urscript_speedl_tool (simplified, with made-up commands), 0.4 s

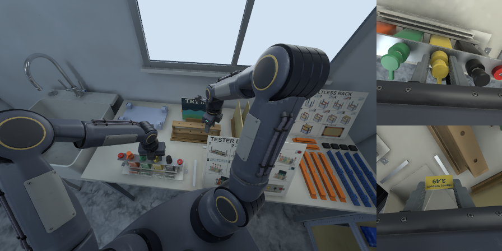R 112 591 448, 0 100 -1, 58 1 81, 47. L -159 665 310, 0 100 0, 100 0 3, 33. Base. Head -25 52. Camera 798, 0 79 61, 100 0 0

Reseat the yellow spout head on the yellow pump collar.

right: speedl(in_tool([0.000, 0.000, 0.000, 0.00, 0.00, 0.00]), a=5)
right: rq_move(159)
left: speedl(in_tool([0.000, -0.002, -0.001, 0.00, -0.01, 0.20]), a=5)
left: rq_move(212)
set_base([0.000, 0.000, 0.000])
set_head([0.00, 0.00])
